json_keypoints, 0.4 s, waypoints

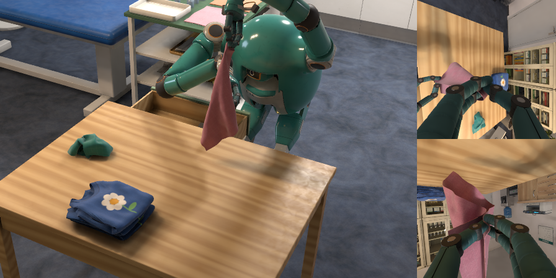R 585 51 947, 83 49 -24, -51 86 1, 0, tips 0 -5 146, 12 3 147, -12 5 148. L 630 66 1204, 63 22 -75, 78 -11 62, 0, tips 0 2 144, 12 2 145, -12 -7 148. Base. Camera 2229 759 1978, -76 -36 -55, -44 90 2
{"right": {"points": [484.8, -8.7, 975.8, 590.0, 42.1, 946.7, 579.8, 59.3, 946.8], "thumb": [0.0, -4.8, 146.2], "index": [11.5, 3.1, 146.9], "middle": [-11.5, 5.0, 148.0]}, "left": {"points": [554.9, 40.0, 1293.6, 637.9, 65.1, 1210.1, 622.4, 67.3, 1197.7], "thumb": [0.0, 1.9, 144.4], "index": [11.5, 1.6, 144.7], "middle": [-11.5, -7.0, 148.4]}, "base": [0.0, 0.0, 0.000]}

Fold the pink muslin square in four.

{"right": {"points": [470.9, -31.2, 996.2, 574.6, 18.9, 961.0, 563.7, 36.1, 959.1], "thumb": [0.0, 12.6, 137.3], "index": [11.5, -9.1, 141.1], "middle": [-11.5, -10.9, 140.8]}, "left": {"points": [552.3, 56.2, 1295.8, 635.7, 71.1, 1210.2, 620.5, 69.0, 1197.4], "thumb": [0.0, -13.2, 135.5], "index": [11.5, 10.5, 140.0], "middle": [-11.5, 10.7, 139.1]}, "base": [-0.1, 0.1, 0.000]}
